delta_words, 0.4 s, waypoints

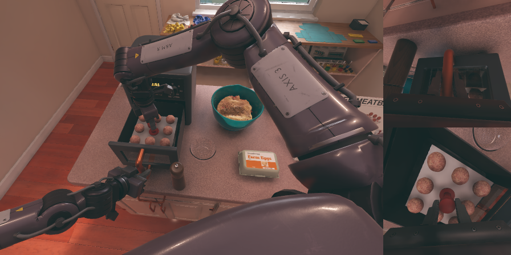R -158 529 419, 0 100 0, 48 0 -88, 32. L -173 590 246, 29 70 66, -92 0 40, 22. Base. Head -23 53. Camera 691, 0 80 60, 100 0 0

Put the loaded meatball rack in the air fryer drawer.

R right 1 up 1 near 1 tipaway 0 open 23 L left 1 up 2 near 1 tipaway 0 close 22 B500500500
